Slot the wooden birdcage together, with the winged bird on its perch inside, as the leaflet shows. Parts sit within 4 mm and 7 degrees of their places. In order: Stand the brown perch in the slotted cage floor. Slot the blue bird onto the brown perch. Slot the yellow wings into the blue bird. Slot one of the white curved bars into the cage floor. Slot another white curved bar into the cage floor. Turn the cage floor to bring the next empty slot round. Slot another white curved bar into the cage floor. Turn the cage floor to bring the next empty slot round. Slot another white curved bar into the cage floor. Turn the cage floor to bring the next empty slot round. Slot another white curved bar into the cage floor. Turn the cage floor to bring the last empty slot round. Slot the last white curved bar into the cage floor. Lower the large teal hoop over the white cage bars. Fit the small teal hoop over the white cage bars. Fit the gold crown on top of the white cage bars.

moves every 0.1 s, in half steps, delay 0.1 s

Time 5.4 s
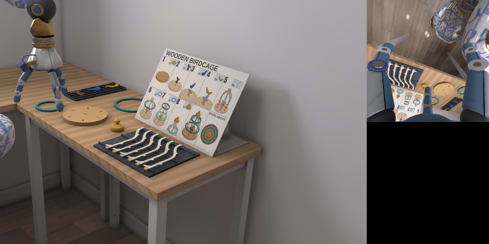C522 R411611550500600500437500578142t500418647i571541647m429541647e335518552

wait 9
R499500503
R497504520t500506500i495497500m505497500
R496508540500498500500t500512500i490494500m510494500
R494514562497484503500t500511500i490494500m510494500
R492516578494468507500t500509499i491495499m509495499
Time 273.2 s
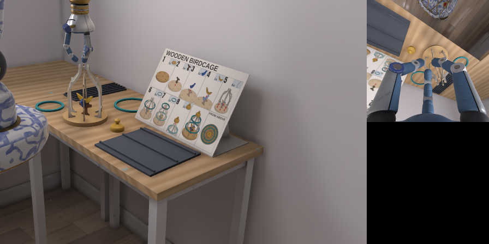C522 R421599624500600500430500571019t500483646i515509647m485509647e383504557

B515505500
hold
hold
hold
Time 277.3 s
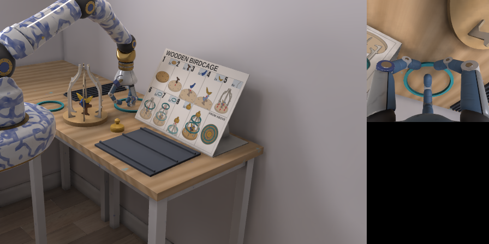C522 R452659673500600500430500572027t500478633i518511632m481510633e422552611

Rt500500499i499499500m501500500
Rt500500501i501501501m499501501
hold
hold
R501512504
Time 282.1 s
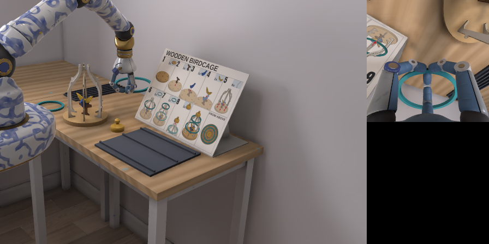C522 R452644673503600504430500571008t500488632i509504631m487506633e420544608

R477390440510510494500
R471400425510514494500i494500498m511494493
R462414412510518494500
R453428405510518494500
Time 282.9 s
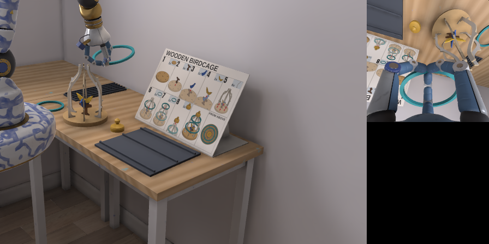C522 R436610642516597519444493583006t500489631i508501630m488507633e392506569

R394500459506494500500i495503498m510491492
R393526490500484506500
R422558509489486515500
R458574512481492522500
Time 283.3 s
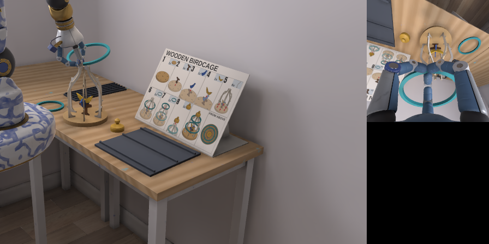C522 R412611633515596524440489580006t500489631i508501630m487507633e378503556

R482562509486496518500i495504498
R493536505
R496514500499500503500m510490491
hold
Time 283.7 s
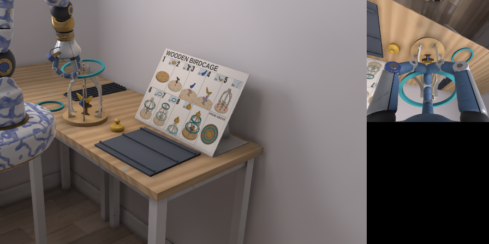C522 R408622634505599516440490579006t500489631i508502630m487507633e386505567

Ri495505499
hold
Ri495499496m513496492
hold
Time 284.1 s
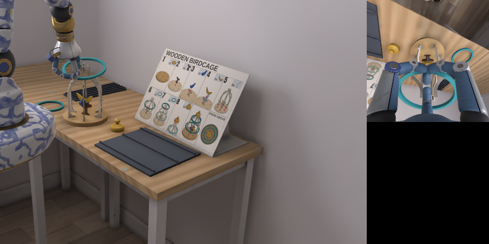C522 R408622634505599516440490579007t500490631i508503630m485505633e387505567

hold
R497502499493500494500
R498508501489498489500i495501498m511492492
R499520503490498491500
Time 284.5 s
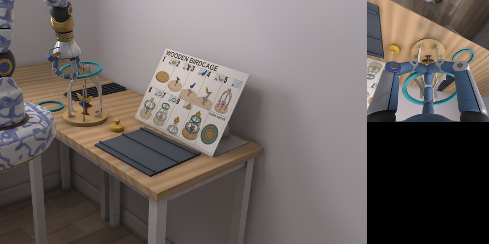C522 R408623634507599513439494579006t500490631i508501629m488508633e386505568

R499530503495498493500i495502498m510490492
R500536500
R500536500499500498500
R500534500498500501500
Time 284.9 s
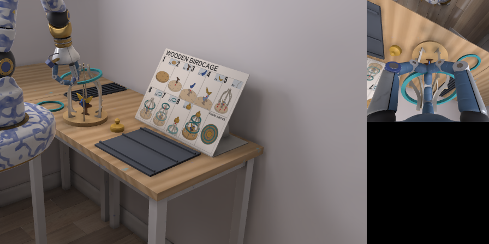C522 R408629634511599510438499579006t500490631i508501629m487508633e388507574

R501534502
R501532504496500501500i495503499m509490492
R502530506493500503500
R502526506491500504500
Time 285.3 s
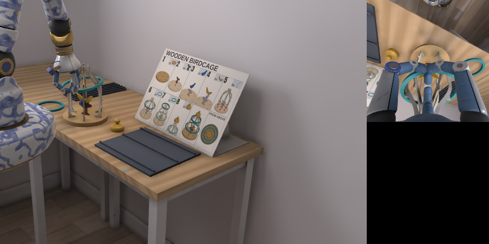C522 R408637635510599507438501579006t500490631i507501629m487507633e392509580

R502524506489500504500
R501522504487500505500
R501520504487500505500
R501522502491500504500
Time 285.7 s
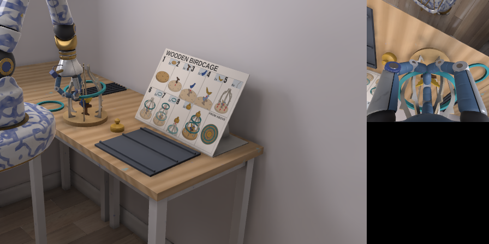C522 R408642635507600498438506578006t500489631i507502630m486506633e396514587

R499524498493500503500
R499524498i495503498m510491492
R500522500
R500518500
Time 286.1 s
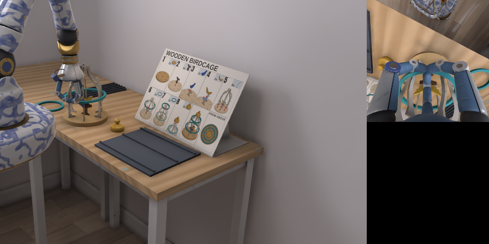C522 R408647635505600493438508578006t500490631i507502630m486506633e399517592

R500516500
R500514500i496500497m512495492
R500512500
R500508500
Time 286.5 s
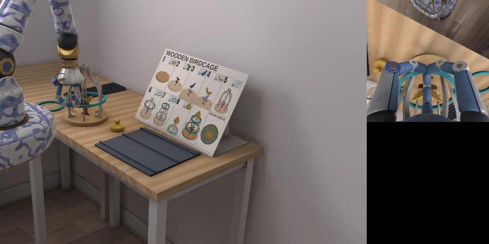C522 R408650635505600493438508578006t500490631i507502630m486506633e399519595

R499506498
R500504500
R500502500
hold
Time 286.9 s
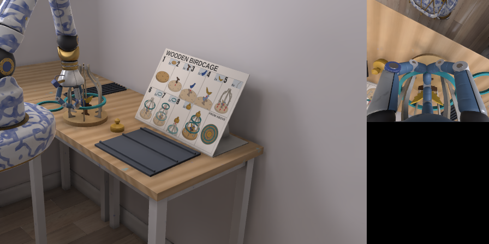C522 R408652635505600494438508578006t500490631i507501629m486506633e399520596

hold
Rt500502499i498500499m506497497
Rt500500501i499500500m501500500
Rt500499500i501501500m499500500
Rt500498500i502501500m499501500
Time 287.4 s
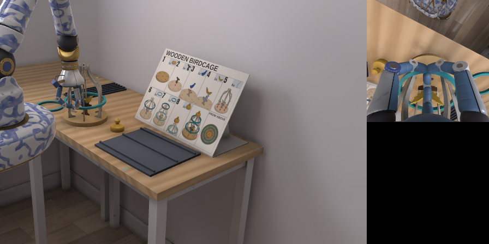C522 R408651635505600494438508578007t500489632i507501630m486506634e399520596

Rt500497500i502501500m498501500
Rt500496500i503502500m498502500
Rt500494500i506505501m496504499
Rt500495501i506505502m496504499
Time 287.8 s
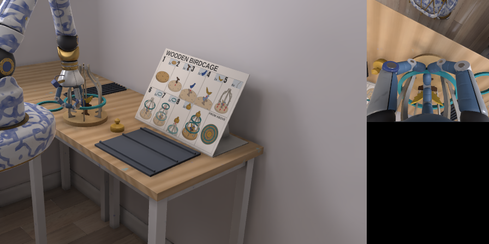C522 R408652635505600494438508578012t500485631i510503630m484507633e399520596

Ri505505502m496504499
R500500500498500501500i503503502
R500496500
R501488502i501501501m498503501
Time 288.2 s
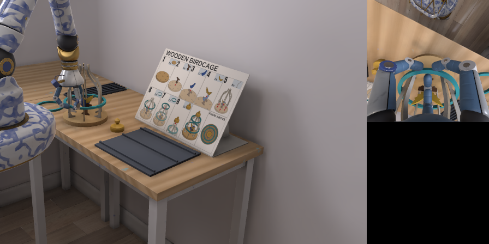C522 R408651635505600493438508578022t500481632i516508632m482510631e399520596

R500480500
R499472496m500500501
R496468484m502498501
R488468470m503497500
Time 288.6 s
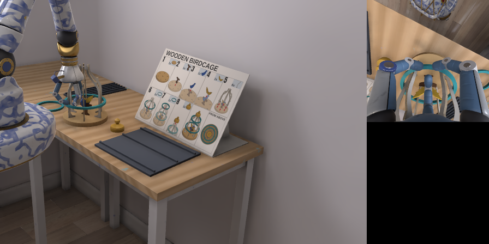C522 R408647634505600493438508578024t500481633i516509632m481512632e399518593

R482470453
R477472440
R473478429
R469480424
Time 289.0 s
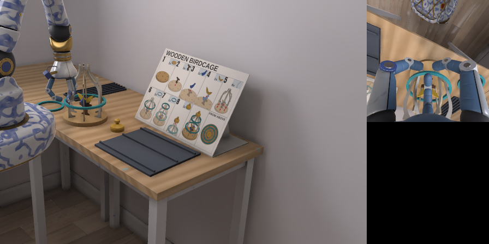C522 R405641626505600493438508578022t500481633i516509632m483510632e394512584

R472484432
R478488444
R486492463
hold
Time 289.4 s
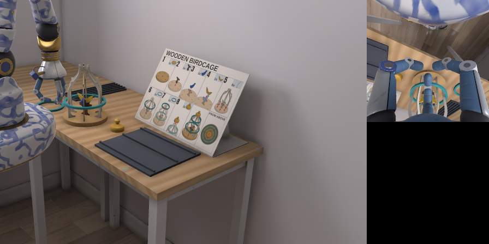C522 R398637611505600494438508578022t500481633i516509632m484510632e388506572

hold
hold
Rt500497502i502502502m498501502
Rt500484511i514508511m486508511
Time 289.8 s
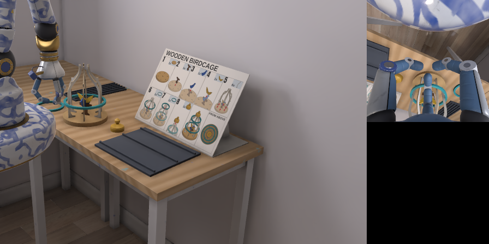C522 R398637610504600493438508578022t500481633i516509632m484510632e387506571

Rt500462517i534520517m466519517
Rt500452512i547527512m453527512
Rt500459503i541523502m459523502
Rt500472497i524514497m476514497
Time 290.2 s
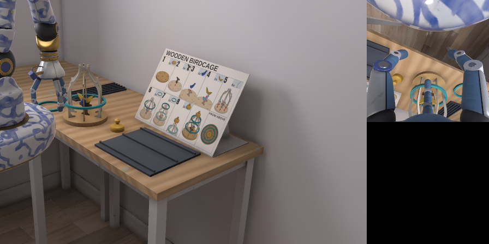C522 R398637610504600493438508578111t500438650i555532650m445532650e387506571

Rt500486497
Ri503502499
hold
R491500504t500507500i496498500m504498500
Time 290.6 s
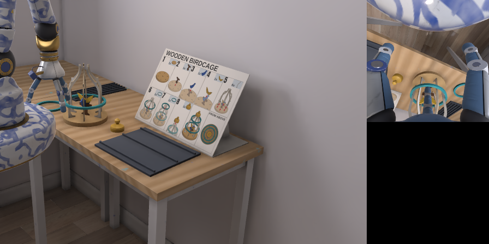C522 R398637610504600493438508578142t500418646i571541647m429541647e387506571

R475502514t500507500
R459508533501492504500i496498500m504498500
R449514558501478508500t500499500i501500500m500501500
R444520582502476510500t500506502i491495503m509495503
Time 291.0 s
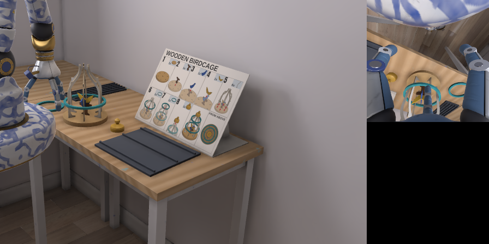C522 R392638615503600494435507575137t500425646i567538647m433538647e387506574

R439522598500488511500t500500501i499499500m501499500
R446522611500504506500t500505501i493496502m507496502
R465522621503516501500t500513502i483490503m517490503e494548586
R477522625506520498500t500499500i500500499m500500499e484550581
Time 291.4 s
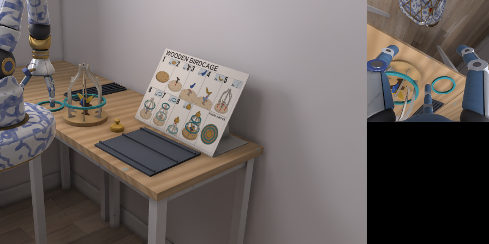C522 R380643636499600493431504572126t500428648i562535649m439536649e390514590

R482522625506520493500t500505500i493496500m507496500
R481524623509518495500t500491497i511506496m489506496
R481530617511514500500t500494498
R484532598510510503500
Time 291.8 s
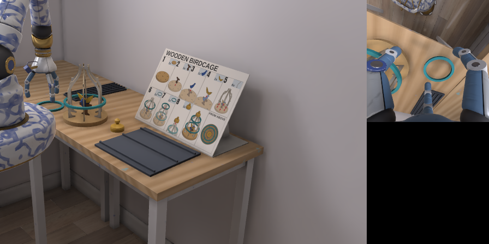C522 R376648662501600496441504580121t500429648i559534648m441534648e386525607

R490534568507506502500
R495528538
R499520520i501501500
R501510508
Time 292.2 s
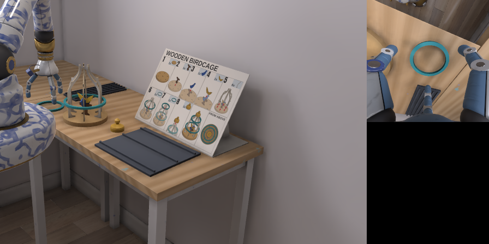C522 R374655675500600499444501583133t500425647i565537647m436537646e385536617

hold
hold
hold
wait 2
R500514504
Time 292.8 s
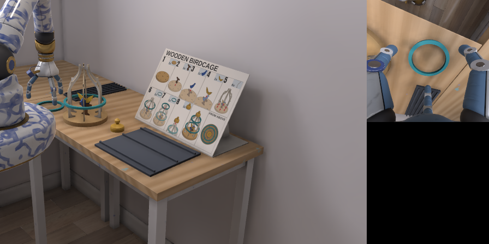C522 R374656676500600500444500583134t500425647i565538647m436537646e385537617

R501528508
R502538512
R504538509
R502530506
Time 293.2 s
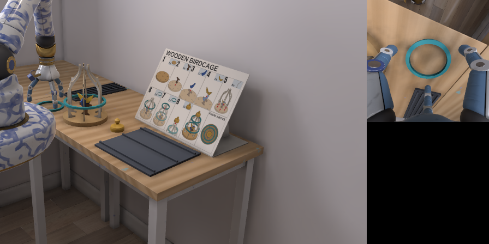C522 R374661677500600500444500583134t500425647i565538647m436537646e385541620

R501520502
R500510500
hold
hold
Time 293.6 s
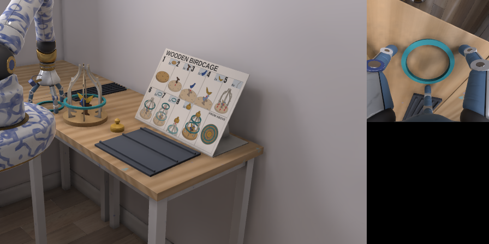C522 R375665678500600500444500583134t500425647i565538647m435537646e385544622

Rt500506500i495497500m506497500
Rt500512500i490494500m511494500
Rt500512500i489494500m512493500
Rt500510500i489494500m511494500
Ri495497501m506496501
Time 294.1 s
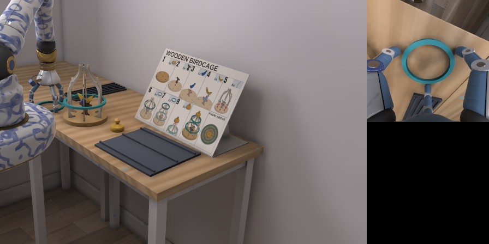C522 R375665678500600500444500583118t500433646i558534646m443533646e385544622

Rt500506501i494497501m505497501
Rt500500501m505497501
Rt500501502i488493501m513493501
Rt500507501i481489500m520489500
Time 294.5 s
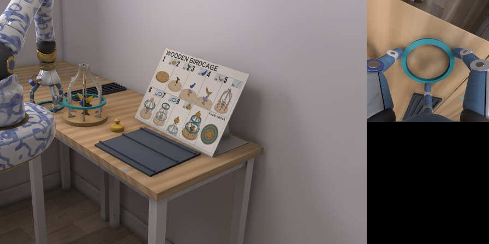C522 R375665678500600500444500583110t500437647i555532646m446531646e385544622

Rt500511501i480489500m521489500
hold
hold
R501496497
R501486497
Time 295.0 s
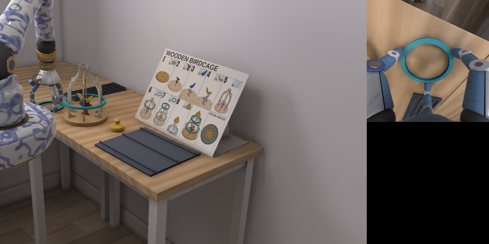C522 R374665678500600501444500583107t500436647i553530647m448529646e385544622

R502478499
R500472500
R500468500
R499468498
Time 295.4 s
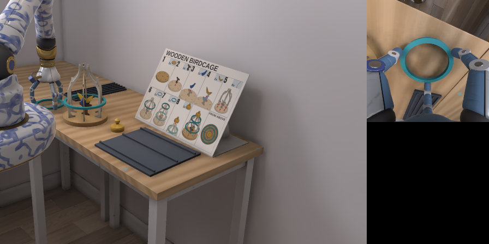C522 R375662678500600500444500583107t500436647i553529647m448529647e385541620

R500480500
R500492500
hold
hold
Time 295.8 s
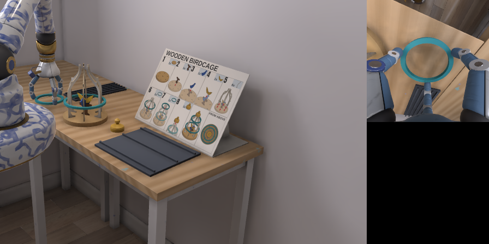C522 R375657678500600500444500583107t500436647i553529647m448529647e385539619

R499490498m518490499
R501476497
R503448490
R504420483
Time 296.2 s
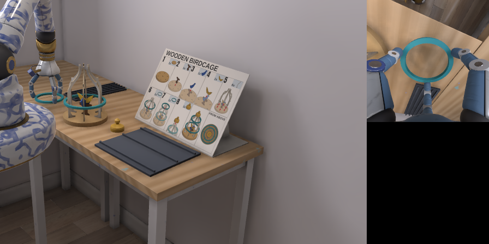C522 R375655678500600500444500583107t500436647i553529647m448528647e385537618

R508400476
R514390469
R521388466
R531390464
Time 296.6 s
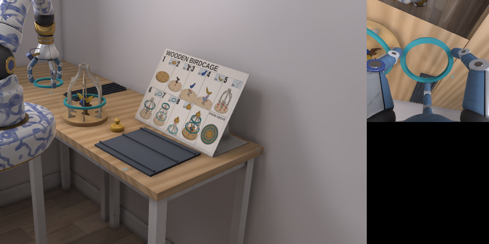C522 R376635673500600501444499583107t500436647i553529647m448528647e386525607

R543396462
R558406461
R572418459
R587430458
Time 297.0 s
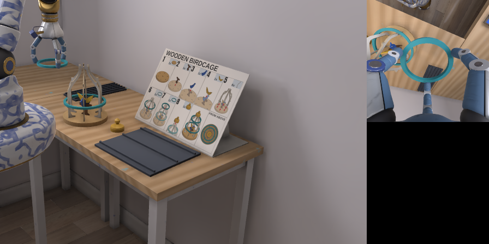C522 R385613665500600501444499583107t500436647i553529647m448528647e388514592

R598444460500500500500
R602464465
R596502472
R581538482
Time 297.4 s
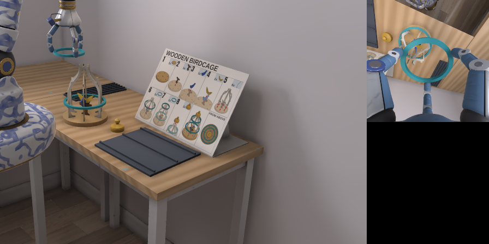C522 R404601657499600501444498583107t500436647i553529647m448528647e391510581

R550560491
R520562497i482490499m518490499
R502546499
R498526501
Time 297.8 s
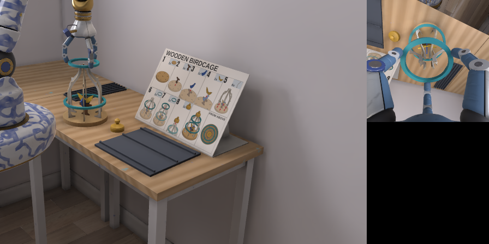C522 R416612654499600501444499583107t500436647i553529647m448528647e396512584

R499512498
hold
hold
hold
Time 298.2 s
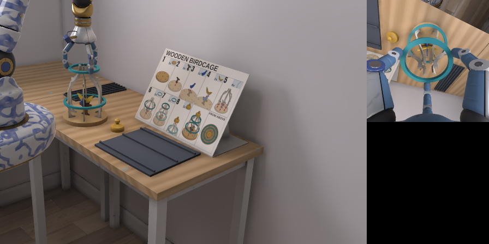C522 R416615654500600501444499583107t500436647i553529647m448528647e397513585

hold
R499506503
R500516504
R501522504
R501526502
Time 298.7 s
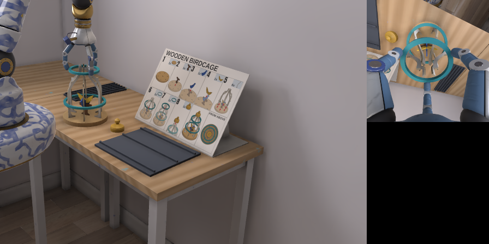C522 R416618655500600501444499583107t500436647i553529647m448528647e397513586

R500526500
R500522500
R500516500
R500514500
